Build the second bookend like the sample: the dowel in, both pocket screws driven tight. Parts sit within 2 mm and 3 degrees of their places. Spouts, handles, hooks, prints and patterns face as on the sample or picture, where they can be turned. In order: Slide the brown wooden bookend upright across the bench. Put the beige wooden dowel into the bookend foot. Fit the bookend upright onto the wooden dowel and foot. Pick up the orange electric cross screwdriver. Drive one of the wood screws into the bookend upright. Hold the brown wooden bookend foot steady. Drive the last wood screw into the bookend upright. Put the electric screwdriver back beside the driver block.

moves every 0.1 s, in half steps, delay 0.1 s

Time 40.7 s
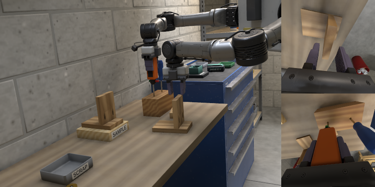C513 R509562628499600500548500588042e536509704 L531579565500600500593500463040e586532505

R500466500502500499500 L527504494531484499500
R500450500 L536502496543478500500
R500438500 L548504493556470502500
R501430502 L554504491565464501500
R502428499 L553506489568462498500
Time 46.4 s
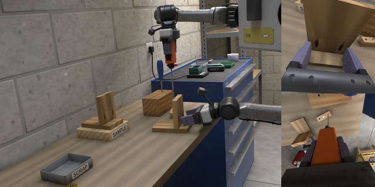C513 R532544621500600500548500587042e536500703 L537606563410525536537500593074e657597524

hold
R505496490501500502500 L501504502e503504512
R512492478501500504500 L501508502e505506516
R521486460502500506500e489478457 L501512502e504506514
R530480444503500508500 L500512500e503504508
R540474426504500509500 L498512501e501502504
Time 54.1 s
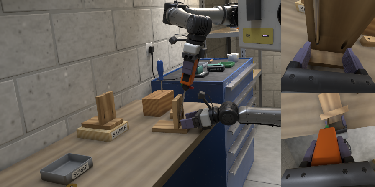C513 R543556553476596510548503588042e540499628 L536609563409521536536500593074e657598526

R497536509
R497538509
hold
R495538510
R495538510
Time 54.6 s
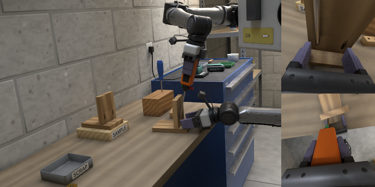C513 R543557553475596511547503588042e541499628 L536609563409521536536500593074e657597526

hold
hold
hold
hold
R497536509
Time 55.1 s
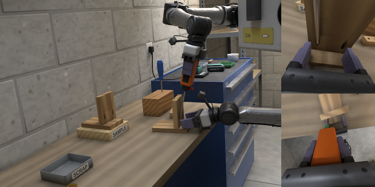C513 R542557553475596510547503588042e540500628 L536609563409521536536500593074e657598526

hold
hold
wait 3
R498528508
R500518507
R504502507
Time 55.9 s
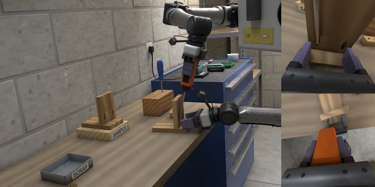C513 R542557553475596510547503588042e540500628 L536609563409521536536500593074e657598526

R509482503
R513456498
R518438495
R519434492
R520436494
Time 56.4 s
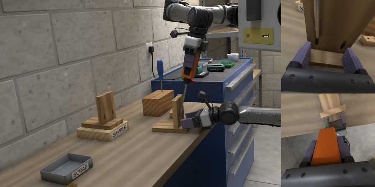C513 R545546553476597510548503587042e541494628 L536609564409521536536500593074e657598526

R520442501
R523448514
R529458534
R537470552
R540484572499500498500
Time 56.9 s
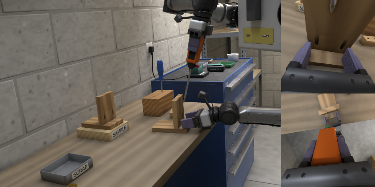C513 R551534558476596510548503587042e541486632 L536609564409521536536500593074e657598526

R540494586
R526502591499500496500e476490576
R509508590498500494500
R483516588498502489500
R463522586497502488500
